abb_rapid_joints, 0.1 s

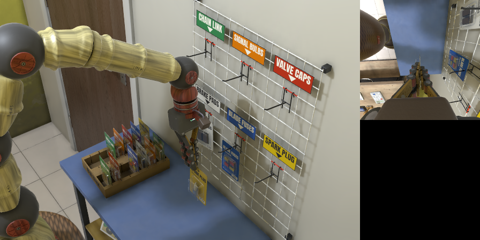R joints -7 -2 22 101 -11 59 -91, 523 14 318, 3 -16 -99, 97 24 -1, 0. Torso joints 238. Base. Camera 133 -851 1249, 29 71 -64, 92 -39 -1
MoveAbsJ [-6.7,-2.1,21.7,101.2,-10.9,58.7,-91.3], vmax, fine, tool0;
g_MoveTo 0.2;
Set_torso [237.7];
Set_base [0.0,0.0,0.0];

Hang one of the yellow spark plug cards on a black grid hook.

MoveAbsJ [-0.7,-0.2,21.1,98.9,-11.0,58.3,-97.7], vmax, fine, tool0;
g_MoveTo 0.0;
Set_base [0.2,-0.1,0.0];
